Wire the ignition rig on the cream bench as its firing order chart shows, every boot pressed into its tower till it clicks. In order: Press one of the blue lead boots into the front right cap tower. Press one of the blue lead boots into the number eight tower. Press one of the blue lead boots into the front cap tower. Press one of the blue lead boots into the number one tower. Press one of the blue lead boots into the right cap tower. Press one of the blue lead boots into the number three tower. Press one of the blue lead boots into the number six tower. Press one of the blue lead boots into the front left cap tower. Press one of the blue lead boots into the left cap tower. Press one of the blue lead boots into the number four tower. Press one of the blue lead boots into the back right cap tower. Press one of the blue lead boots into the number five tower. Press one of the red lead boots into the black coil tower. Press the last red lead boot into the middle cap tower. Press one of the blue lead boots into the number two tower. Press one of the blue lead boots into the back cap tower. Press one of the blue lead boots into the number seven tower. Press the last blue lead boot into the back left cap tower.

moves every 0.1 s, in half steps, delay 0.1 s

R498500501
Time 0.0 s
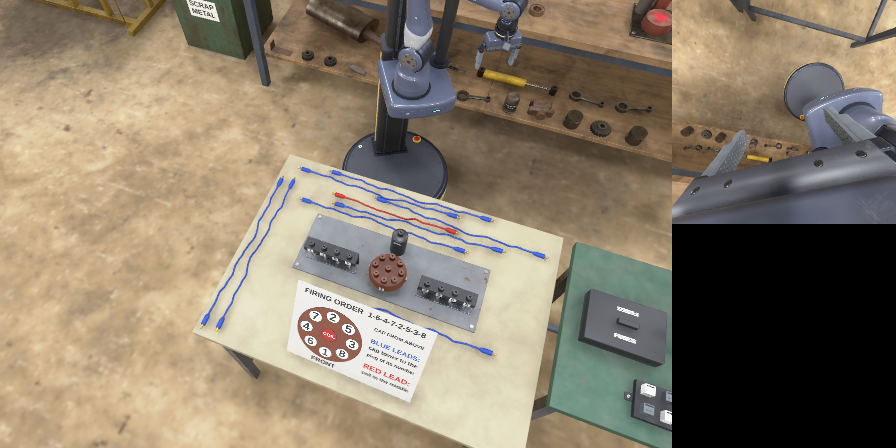C561 R634798573500600500401500486110e564727618

E510505
E533516
E559529
E573535
E564531
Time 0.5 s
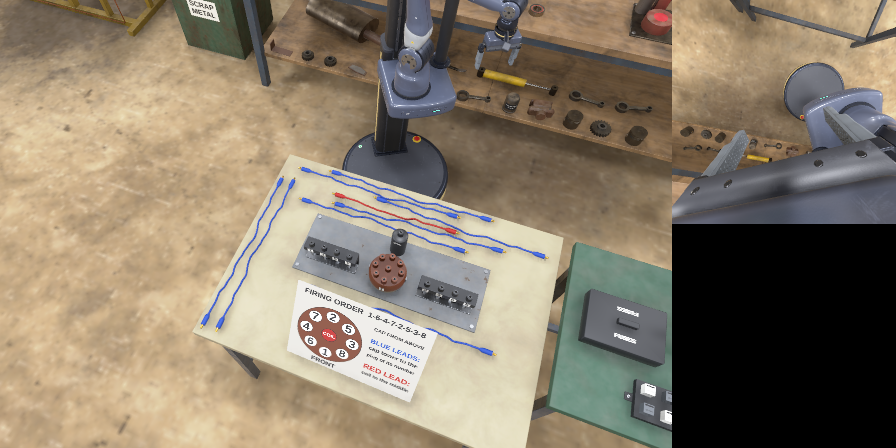C561 R634799573500600500401500486110e564727618

hold
hold
hold
hold
hold
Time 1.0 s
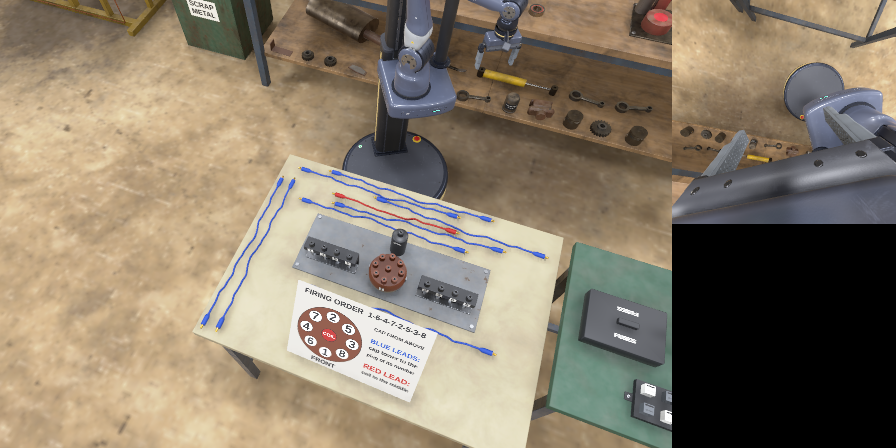C561 R634799573500600500401500486110e564727618

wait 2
B499499501
B498495502
R498498500 B495489505
B492483508
B489477511
B487471513
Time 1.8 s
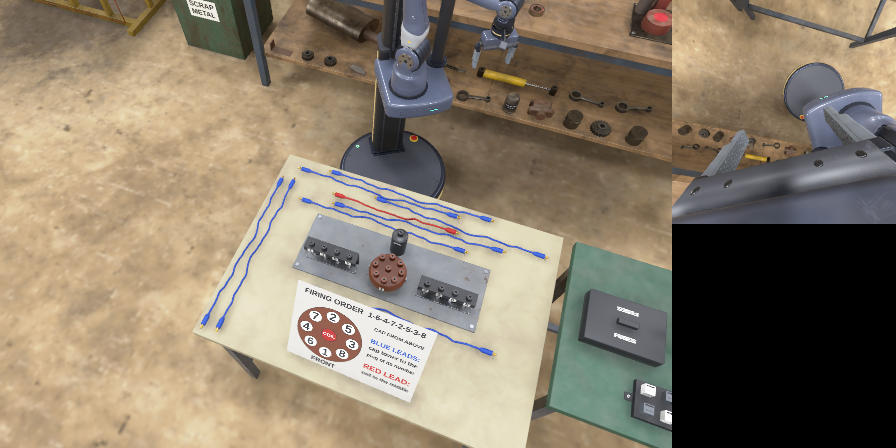C561 R631798575500600500401500485110e560727619

B485465516
B483461519
B480455522
B478451523
B477447525
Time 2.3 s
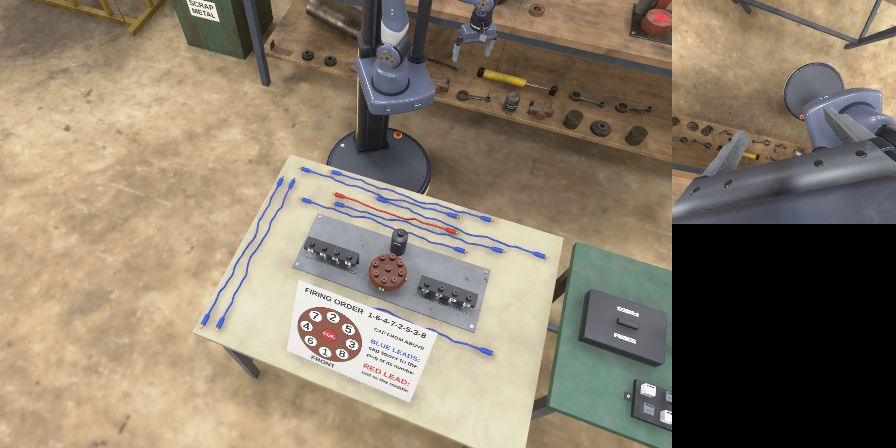C561 R614799585500600500402500478110e540727624

B475444526
B473439529
B473438529
B473436530
B472435531
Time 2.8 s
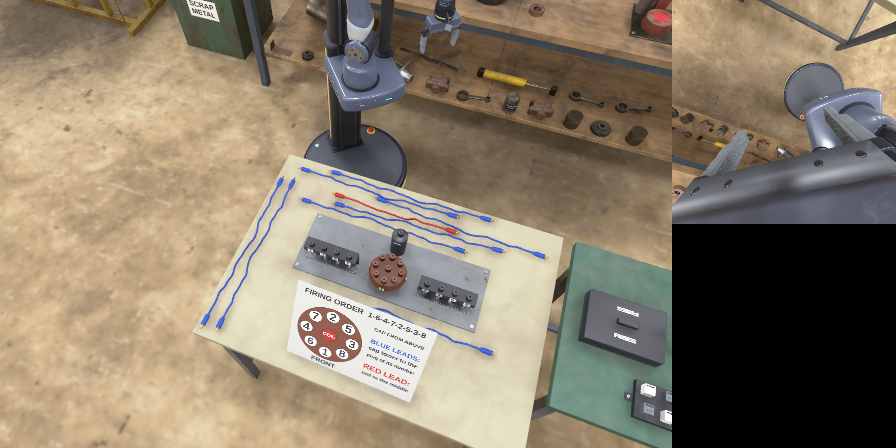C561 R581798599500600500405500468110e500727630

B471432532
B471433531
R499500498 B470432532
B471434531
B472435531
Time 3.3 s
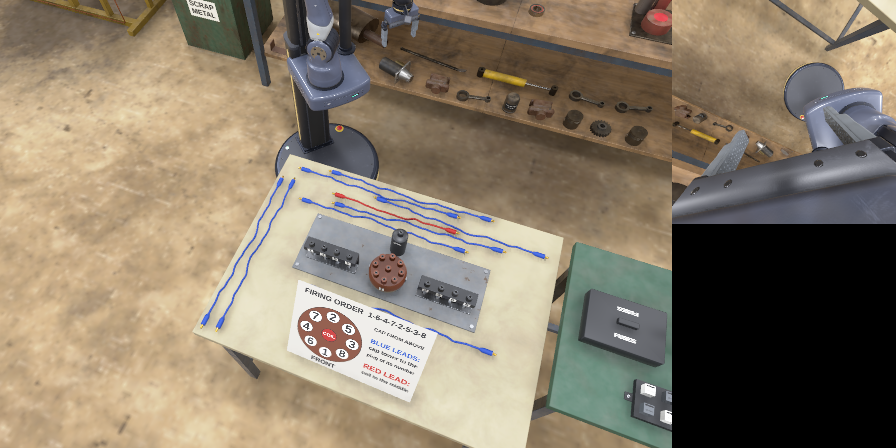C561 R550798609500600500409500458110e469727631

B473438529
B474440528
B476444527
B476446526
B478451523
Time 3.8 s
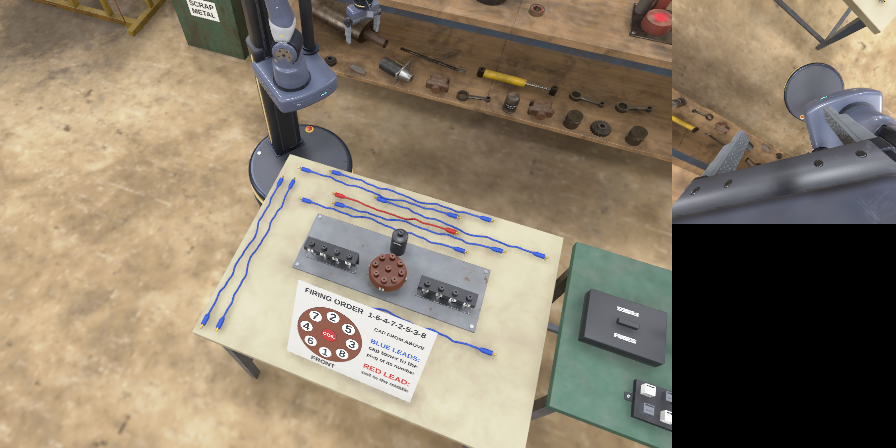C561 R517798616500600500415500448110e434727629

B480455521
B482459519
B484465516
B487471514
B490477511
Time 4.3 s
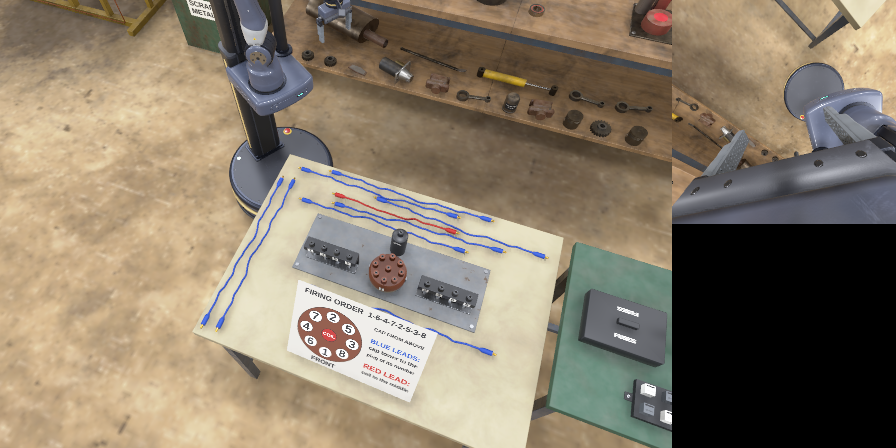C561 R492798618501600500419500442110e409727625

B492483508
B495489505
hold
hold
hold
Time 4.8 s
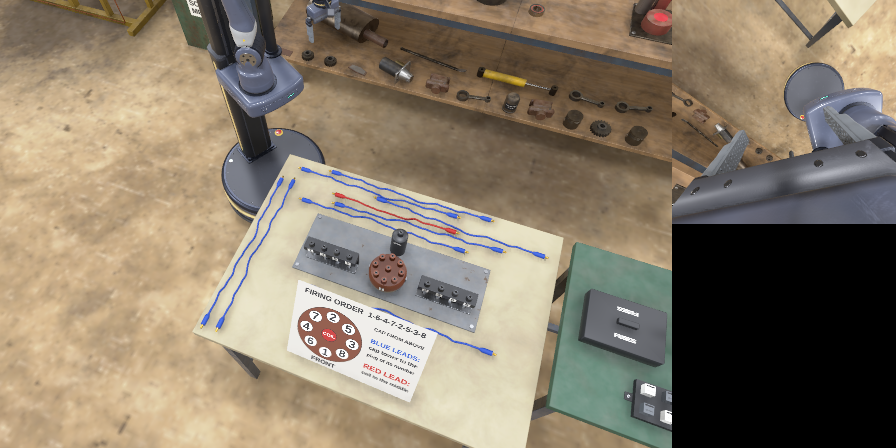C561 R484798618501600500420500439110e401727623

hold
hold
hold
B500497501
B500494503
B501490504
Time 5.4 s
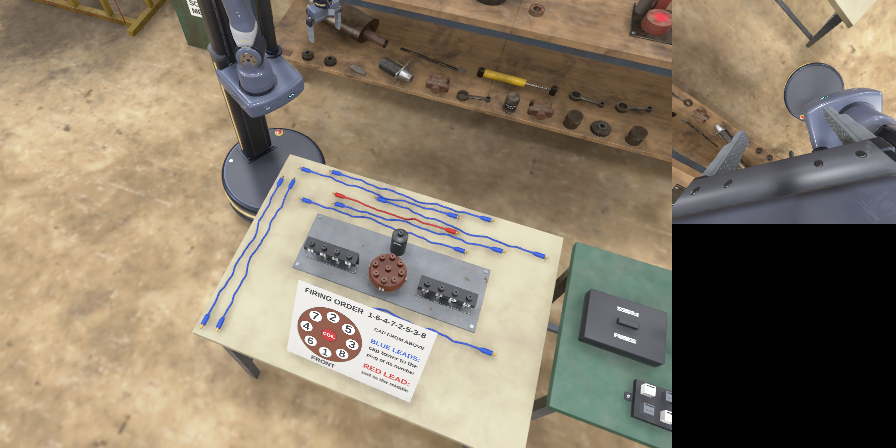C561 R485799618500600500421500439110e401727623

B501486505
B501483507
B501480508
B501476510
B501472511
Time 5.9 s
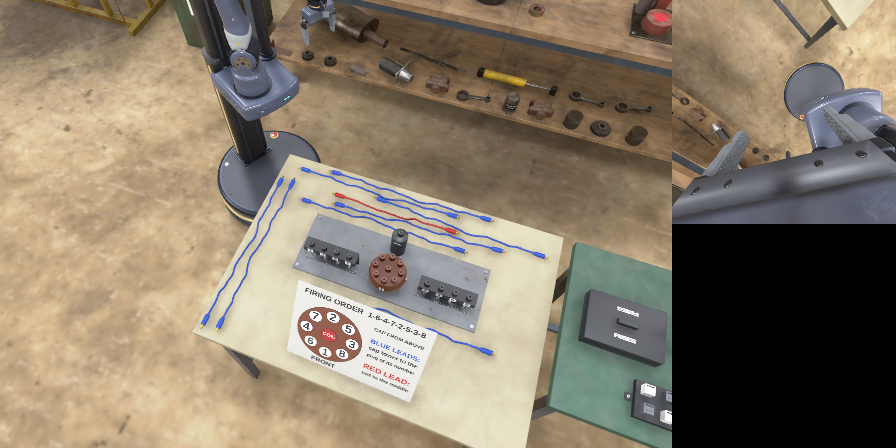C561 R479798615500600500422500438110e395727618

B502469512
B502465514
B502462515
B503460516
B503457517
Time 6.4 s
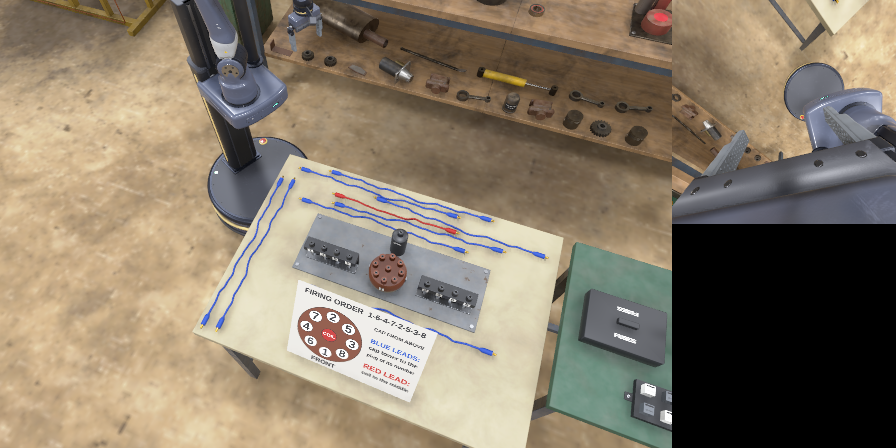C561 R466798607500600500425500434110e383727606

B503453519
B503450520
B504448521
B504445522
B504442523
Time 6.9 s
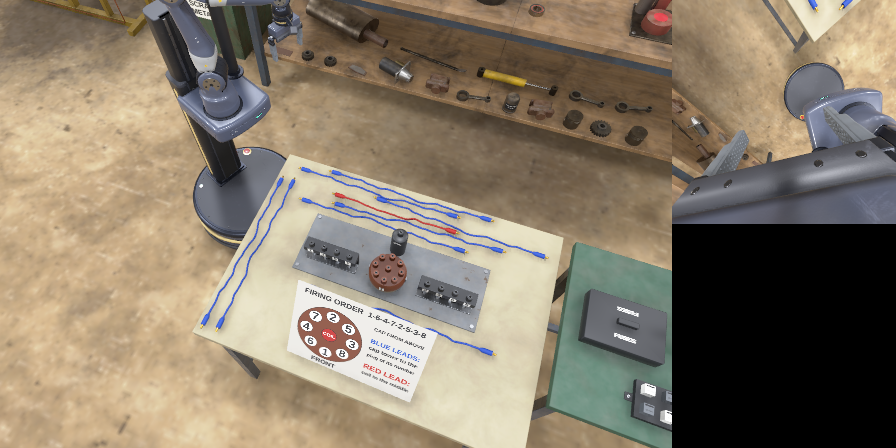C561 R449798595500600500430500429110e366727587

B504441523
B504439524
B504436526
B505433527
B505431527
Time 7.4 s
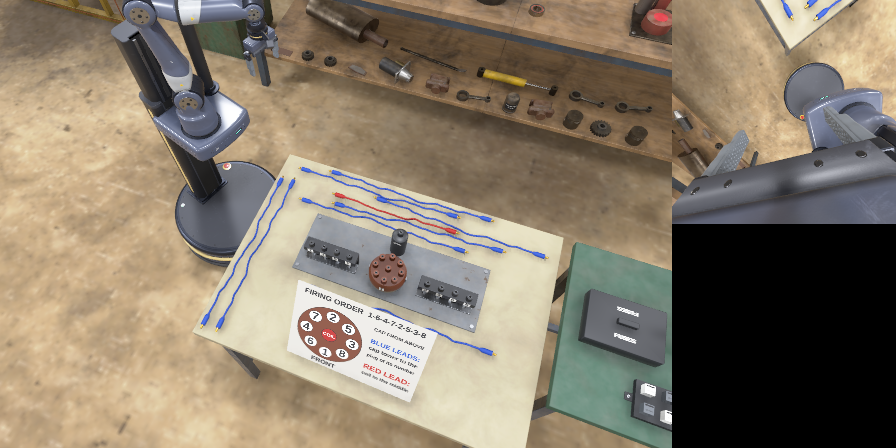C561 R429799577500600500437500423110e346727562

B505430528
B505430529
B505429529
B505427529
B506424530
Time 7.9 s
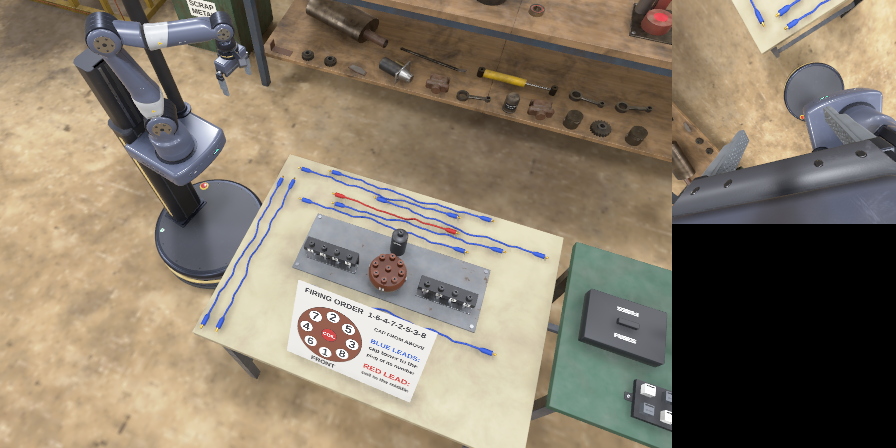C561 R405799552500600500446500416110e323727524

B506424530
B506424530
B506424530
B506425530
B506423531
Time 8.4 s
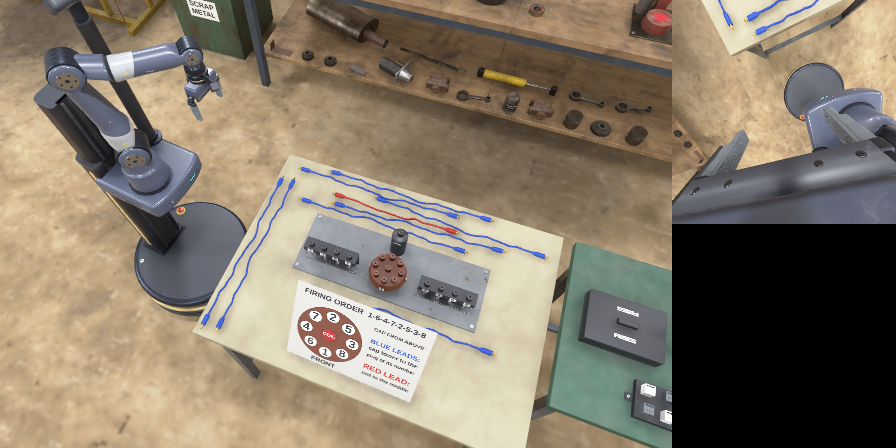C561 R384798524500600500456500410110e306727487

B505423531
B505424531
B506424530
B506425530
B505426529
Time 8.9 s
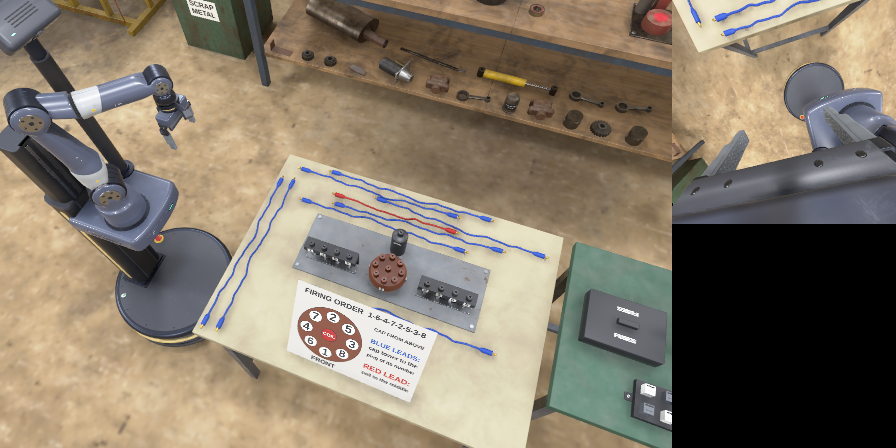C561 R368798497500600500466500406110e296727456

B505426529
B505429529
B506430529
B505430528
B505432527
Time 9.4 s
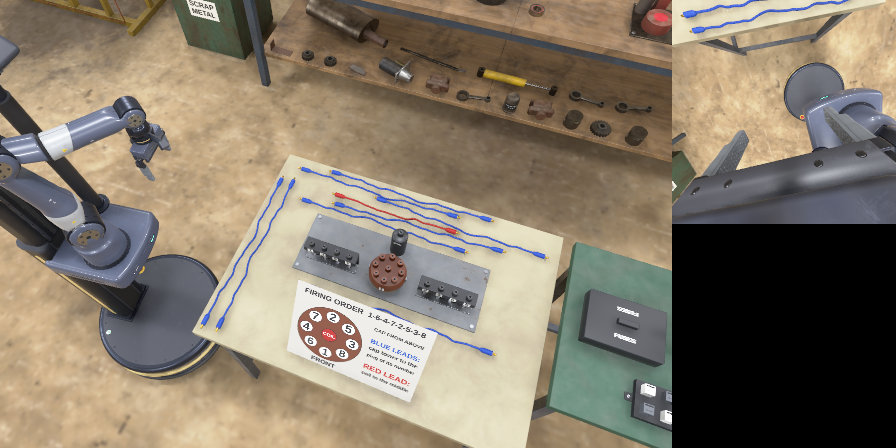C561 R355798467500600500477500403110e287727418

B505433527
B505436526
B504439524
B504439524
B504442523
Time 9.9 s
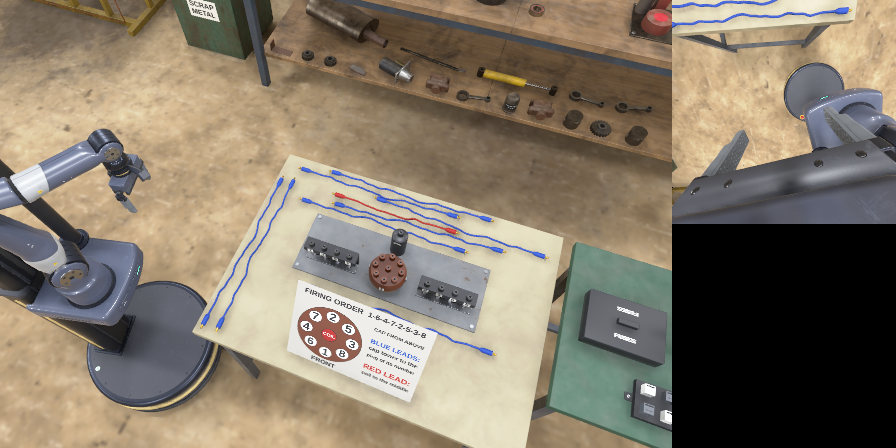C561 R346798439500600500486500401110e283727384

B504445522
B503447521
B503450520
B503452519
B503456518
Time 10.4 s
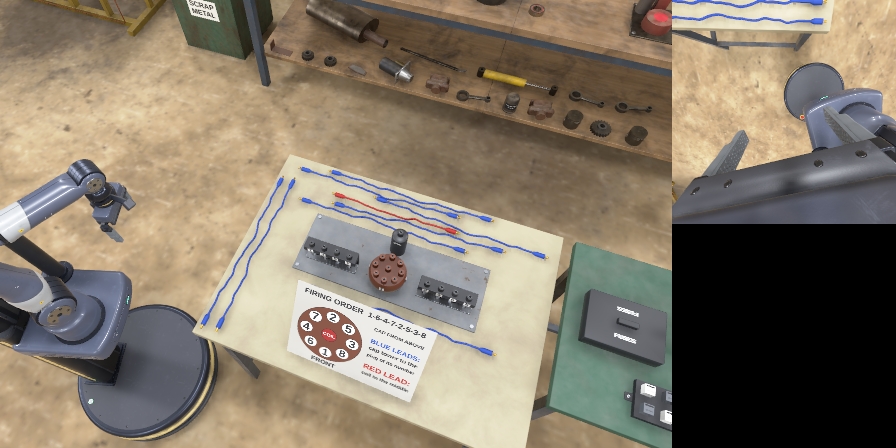C561 R340798415500600500494500400110e283727355

B503459517
B502462515
B502466513
B502468513
B502472511
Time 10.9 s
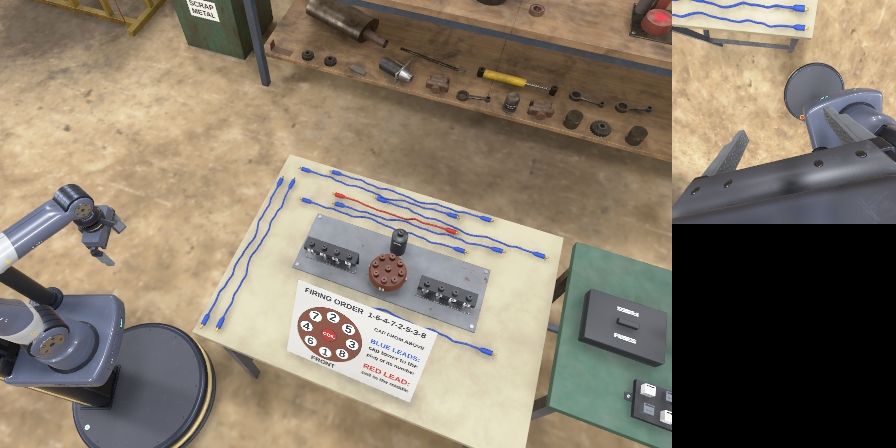C561 R337798397500600500501500400110e284727333

B501476510
B501479508
B501482507
B501486506
B501490504
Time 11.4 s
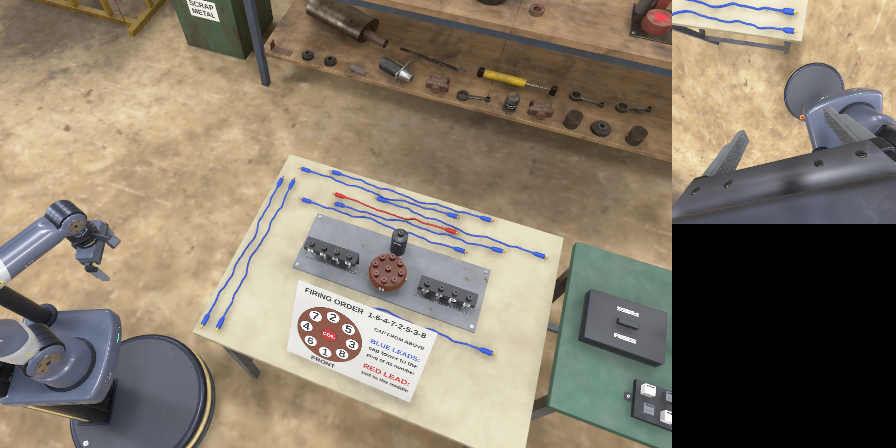C561 R336798386500600500504500400110e285727321

B500493502
hold
hold
hold
hold
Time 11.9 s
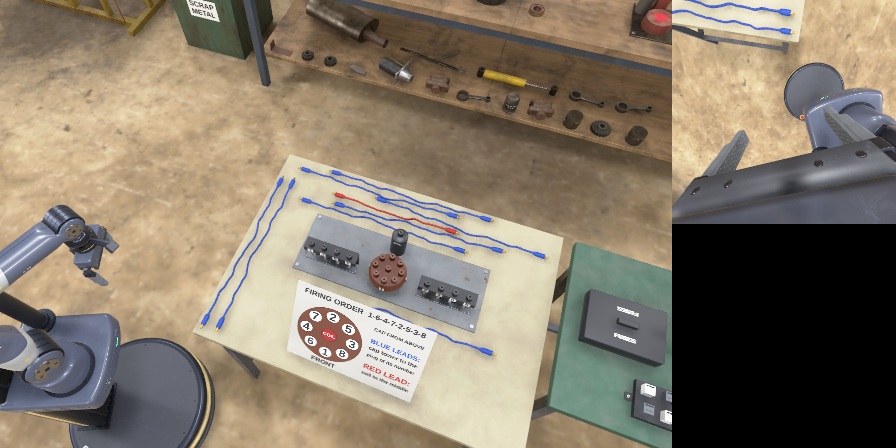C561 R336798384500600500505500400110e285727318

hold
B501499501
B503496505
B507491511
B512485518
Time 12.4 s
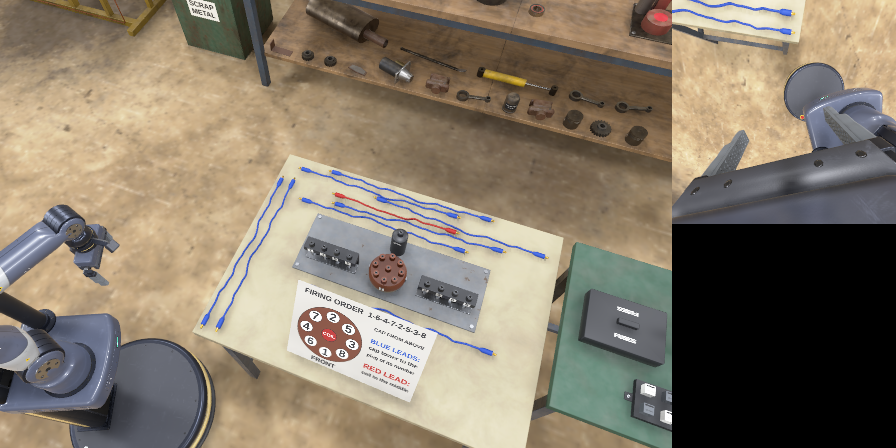C561 R336798384500600500506500400110e286727317

B516480525
B520475531
B524471537
B529467543
B532462549
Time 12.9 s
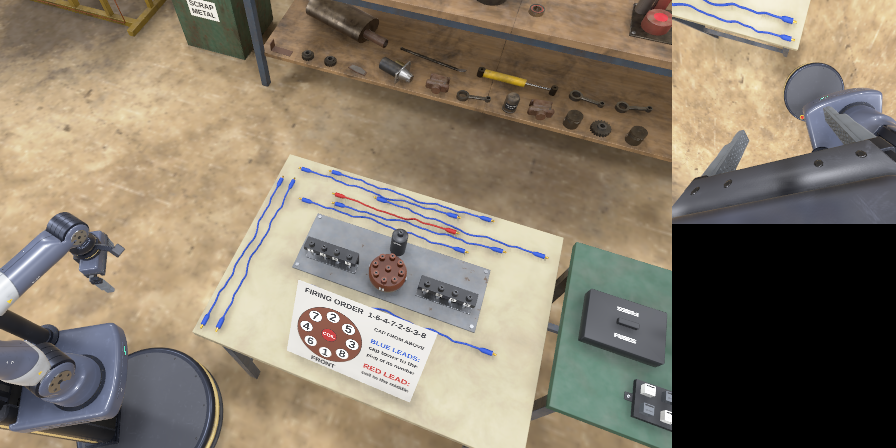C561 R341798378500600500517500401110e296727308

B535459553
B538456557
B541453561
B543451564
B545449567
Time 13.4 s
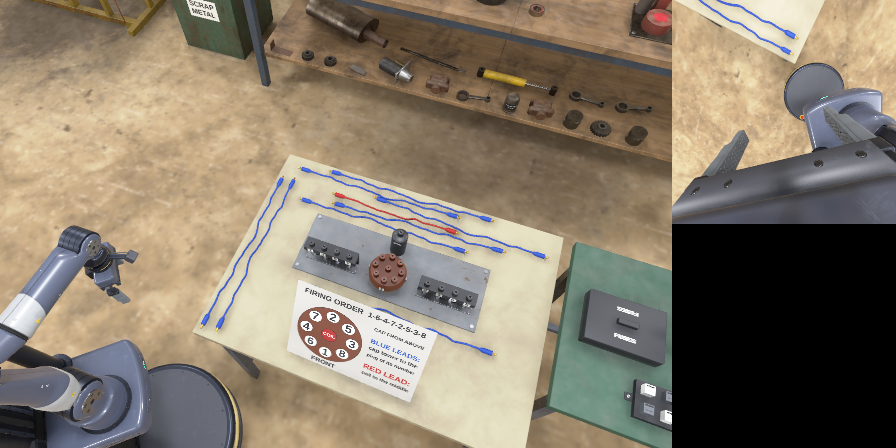C561 R351798369500600500538500407110e321727292

B546447569
B548446570
B549445571
B548446571
B548445572
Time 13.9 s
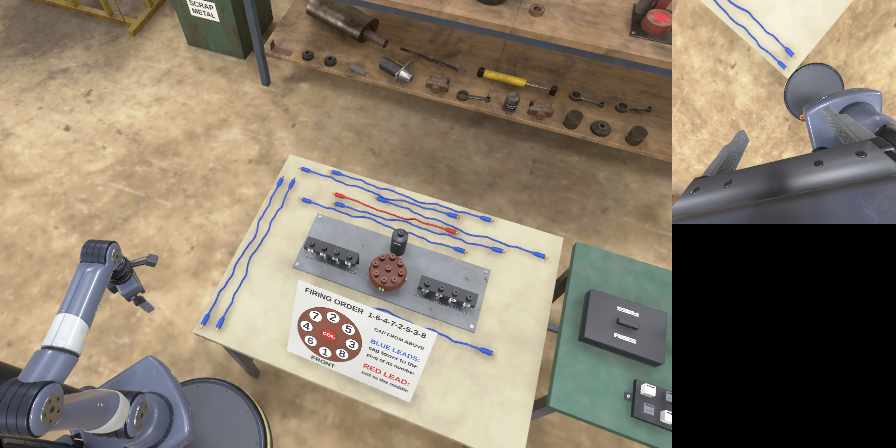C561 R365798362500600500561500420110e357727279

B547446570
B545449568
B545450567
B543452563
B539455557
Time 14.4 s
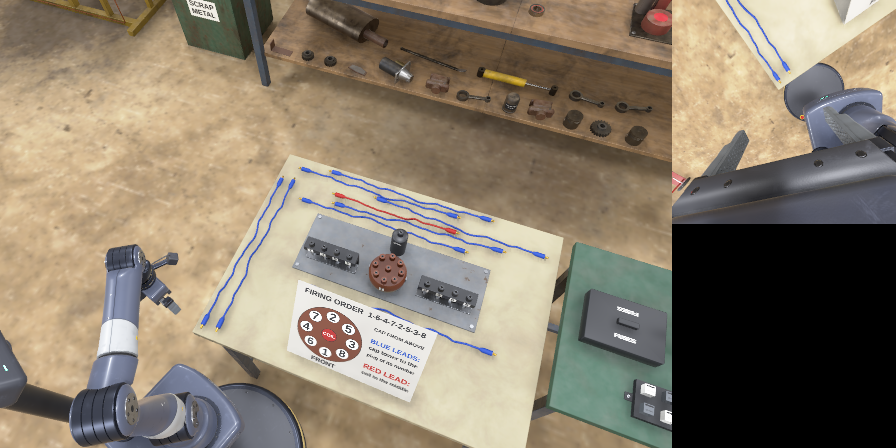C561 R381798358500600500579500439110e394727277

B535458554
B532461550
B529466544
B526470538
B522474533
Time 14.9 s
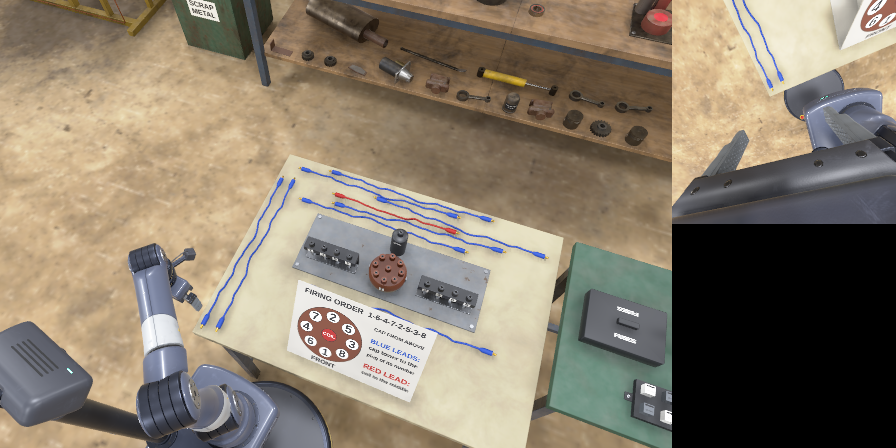C561 R393798359500600500590500456110e426727282

B517479526
B512484520
B508490513
B504496506
hold
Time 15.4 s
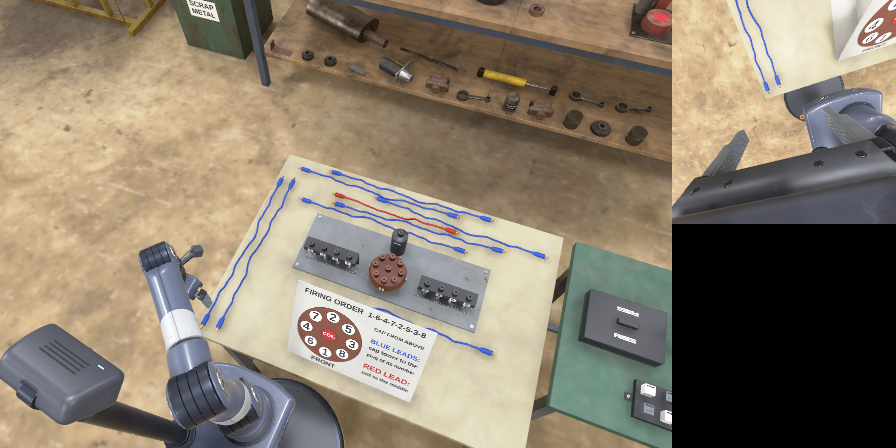C561 R397798359500600500592500462110e434727285

hold
hold
hold
R527504508500500500460
R553508516500500500460
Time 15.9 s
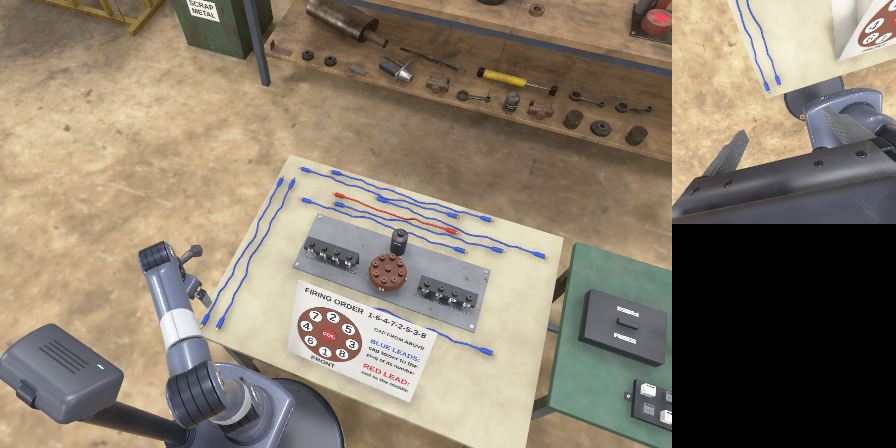C561 R397799360500600500592500462110e435727285

R577512523500498500460
R590514530502498499460
R598516532502498499460
R600516531502496499460
R600516531503496498463
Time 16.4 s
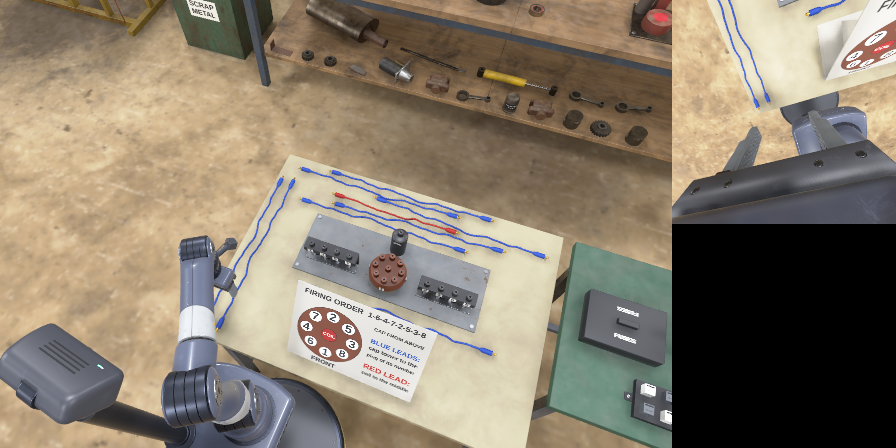C561 R420802367500600501593501463066e432727284

R601516533503496498500
R598514532503494498500
R601514533503494498500
R601514533503494498500
R598516532503494496500
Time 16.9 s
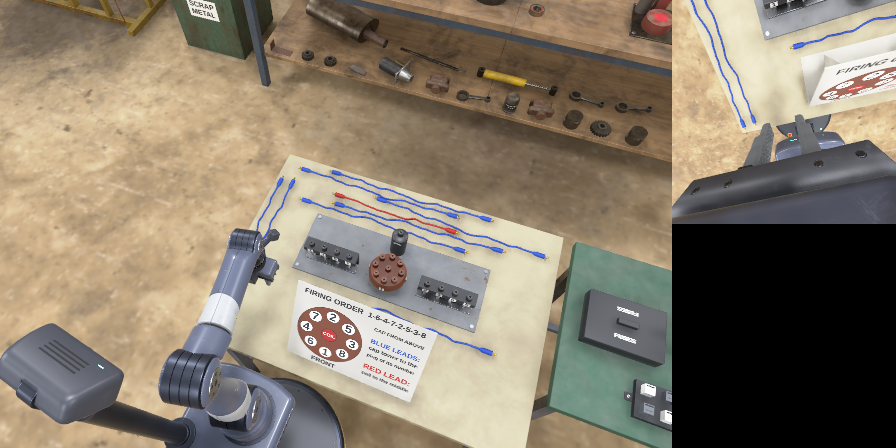C561 R447806375500600503595501468034e431727292

R598516532503496496500
R598516532
R600518531502498499500
R599524529
R596534519
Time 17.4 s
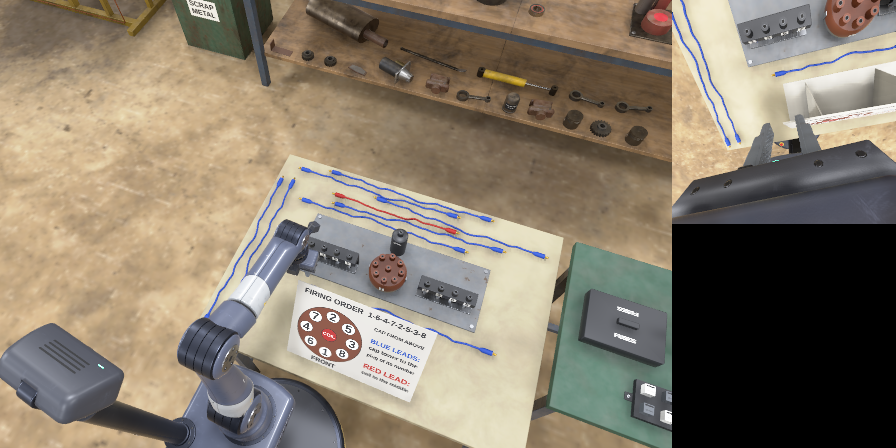C561 R473811383500600505596501471034e437728306

R593542510501498497500
R592550503503496496500
R589556498503496498500
R584560494503496498500
R584562490503496498500
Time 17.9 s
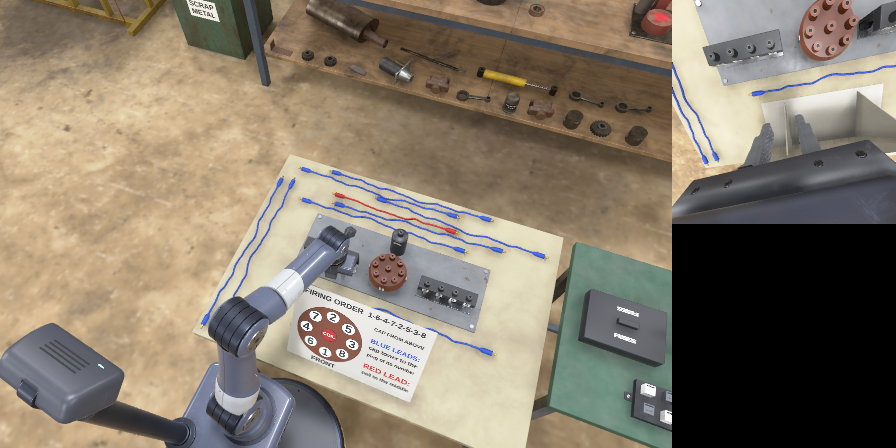C561 R497824384501600506596501473034e449732318

R580562487503496498500
R577564486503496498500
R564556487502496499500
R549542489502496499500
R527520494
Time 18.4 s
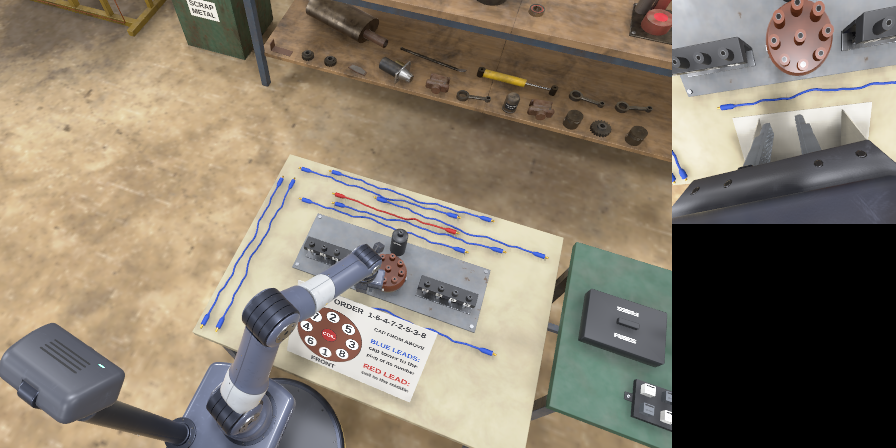C561 R517840381501600508597501477034e463739325

hold
hold
hold
R499500498
hold
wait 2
